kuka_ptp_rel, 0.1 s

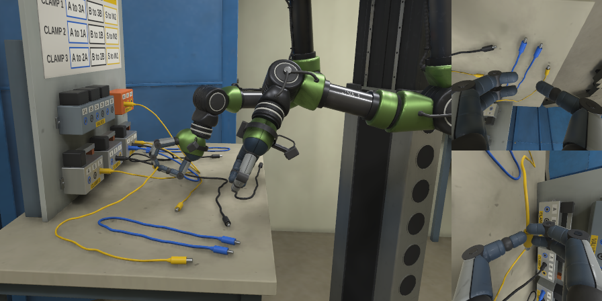R joints -8 -17 111 -2 -75 21, 497 -205 95, 84 -14 -53, 50 -18 84, 2, tips 0 -9 127, 12 8 130, -12 14 132. L joints -28 -19 122 -39 -81 -86, 419 113 133, 33 -20 -92, 52 85 0, 26, tips 0 22 129, 12 -21 131, -12 -21 130. Torso joints 770. Base. Camera 764 797 405, -41 -88 -25, -91 43 1

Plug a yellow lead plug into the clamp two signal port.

R: PTP_REL {A1 4.06, A2 0.33, A3 0.33, A4 -1.42, A5 -1.00, A6 -10.44}
R: GRIP(0.0)
